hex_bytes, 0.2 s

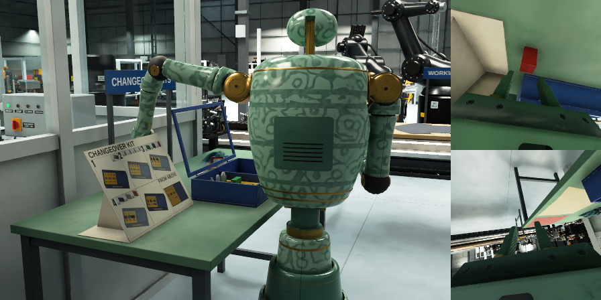R 508 358 1937, -2 64 77, -100 -2 -1, 36. L -224 431 1771, 51 83 -23, 42 0 91, 50. Base. Camera 504, 0 17 98, 100 1 0

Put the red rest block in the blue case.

800800800800800800AD28187FC84B80F8CE7F68C7800800800
